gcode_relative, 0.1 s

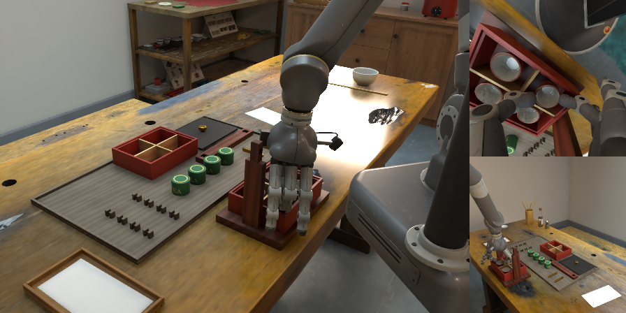R 292 227 67, -1 8 -100, -96 28 4, 36, tips 0 -31 158, 30 98 175, 0 29 160, -30 95 176. Base. Camera -400 562 567, 84 -27 -47, -29 -96 4

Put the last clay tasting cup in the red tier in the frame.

G91 G1 X0.0 Y0.0 Z0.0 A0.0 B0.0 C0.0 S21.8
M100 (thumb) 0.0 -4.0 2.0
M100 (middle) 0.0 6.0 3.0
